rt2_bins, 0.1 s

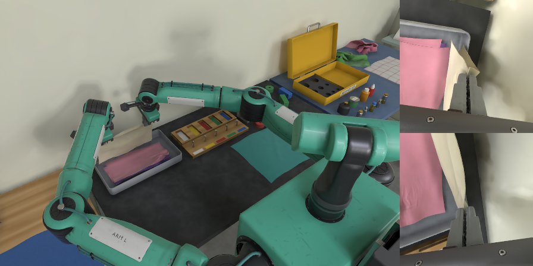R 813 60 983, 38 0 -93, 93 1 38, 2. L 810 250 983, 38 -1 -92, 92 1 38, 2. Base. Camera -89 434 1748, 61 -44 -65, -59 -81 0

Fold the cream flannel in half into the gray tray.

0 123 128 125 128 128 128 255 123 128 124 128 128 128 255 128 128 128
